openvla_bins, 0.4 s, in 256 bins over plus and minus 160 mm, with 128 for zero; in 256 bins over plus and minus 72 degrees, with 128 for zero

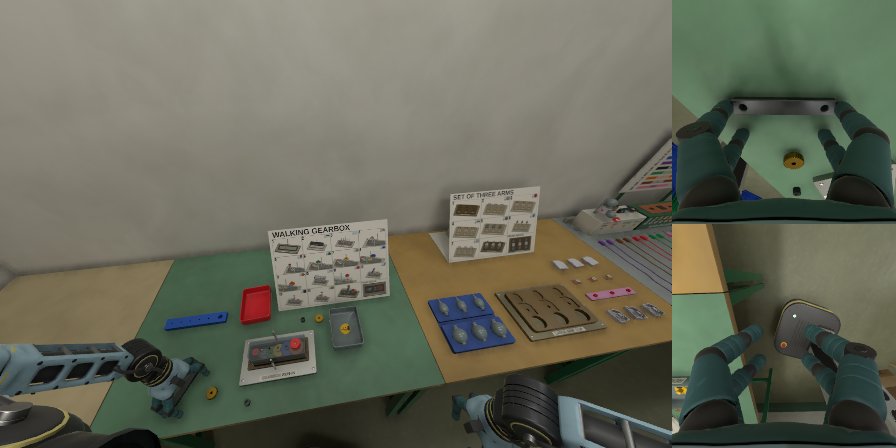R 291 445 480, 0 76 65, 13 65 -75, 41, tips 19 -29 131, 19 28 131, -19 28 131, -19 -29 131. L -417 466 631, 8 77 63, 31 -62 72, 104, tips 18 60 131, 19 -60 131, -19 -50 133, -19 49 133. Base. Camera 780, 0 -76 -65

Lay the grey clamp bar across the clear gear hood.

128 128 128 128 128 128 95 128 128 128 128 128 128 128 128 128 128 128 128 129 120 122 128 128 128 202 128 128 128 128 128 128 128 128 128 128 128 128 128 128 128
